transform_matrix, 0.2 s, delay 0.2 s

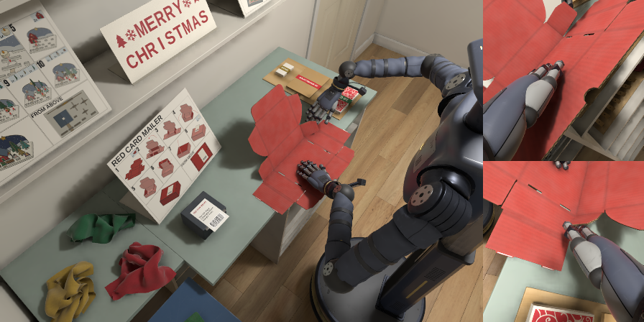R 474 -358 895, -5 -23 -97, 41 88 -23, 30, tips 56 104 74, 26 143 97, 5 154 102, -18 145 97, -40 124 85. L 392 -30 823, 20 -15 -97, -78 57 -25, 30, tips 55 -104 74, 27 -144 96, 4 -154 101, -18 -145 98, -40 -121 88. Base. Camera 268 816 2033, 29 -53 -79, -88 -48 0
right matrix: -0.910 0.411 -0.052 0.474 0.412 0.883 -0.226 -0.358 -0.048 -0.227 -0.973 0.895; gripper: 0.030; thumb: 0.056 0.104 0.074; index: 0.026 0.143 0.097; middle: 0.005 0.154 0.102; ring: -0.018 0.145 0.097; little: -0.040 0.124 0.085
left matrix: -0.592 -0.780 0.204 0.392 -0.806 0.573 -0.148 -0.030 -0.002 -0.252 -0.968 0.823; gripper: 0.030; thumb: 0.055 -0.104 0.074; index: 0.027 -0.144 0.096; middle: 0.004 -0.154 0.101; ring: -0.018 -0.145 0.098; little: -0.040 -0.121 0.088
base: 0.000 0.000 0.000

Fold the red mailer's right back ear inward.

right matrix: -0.817 0.527 -0.235 0.431 0.576 0.744 -0.338 -0.316 -0.003 -0.412 -0.911 0.930; index: 0.028 0.143 0.097; middle: 0.004 0.153 0.102; little: -0.040 0.123 0.085
left matrix: -0.584 -0.795 0.166 0.391 -0.812 0.571 -0.123 -0.027 0.003 -0.206 -0.978 0.815; gripper: 0.016; thumb: 0.056 -0.104 0.074; index: 0.027 -0.145 0.096; middle: 0.002 -0.142 0.113; ring: -0.018 -0.143 0.100; little: -0.040 -0.123 0.085
